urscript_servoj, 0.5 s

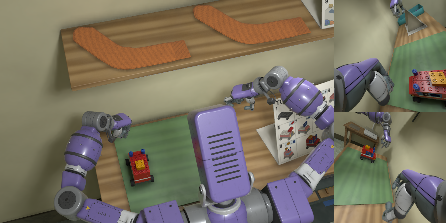R joints 134 66 -88 99 114 -69 -28, 519 -237 1012, 0 0 -100, 50 87 0, 25, tips 16 19 106, 16 74 108, 6 43 74, -10 40 66. L joints 110 58 -67 93 101 -69 -28, 559 217 947, 0 -1 -100, -51 86 0, 0, tips 21 -44 80, 17 -48 125, 6 -44 74, -10 -40 66. Torso joints 347. Base. Camera -371 313 2361, 57 -16 -81, -28 -96 0
servoj([2.3343, 1.1523, -1.5292, 1.7225, 1.9837, -1.2054, -0.4922]) # right
rq_move(190) # right
set_thumb([0.016, 0.019, 0.106]) # right
set_index([0.016, 0.074, 0.108]) # right
set_middle([0.006, 0.043, 0.074]) # right
set_ring([-0.010, 0.040, 0.066]) # right
servoj([1.9192, 1.0139, -1.1758, 1.6152, 1.7696, -1.2115, -0.4899]) # left
rq_move(255) # left
set_thumb([0.021, -0.044, 0.080]) # left
set_index([0.017, -0.048, 0.125]) # left
set_middle([0.006, -0.044, 0.074]) # left
set_ring([-0.010, -0.040, 0.066]) # left
set_torso([0.347])
set_base([0.000, 0.000, 0.0000])

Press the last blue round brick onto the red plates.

rq_move(189) # right
set_thumb([0.017, 0.019, 0.106]) # right
set_middle([0.006, 0.044, 0.073]) # right
set_ring([-0.010, 0.041, 0.066]) # right
servoj([1.9279, 0.9620, -1.1587, 1.4348, 1.7900, -1.2601, -0.6205]) # left
set_thumb([0.022, -0.044, 0.081]) # left
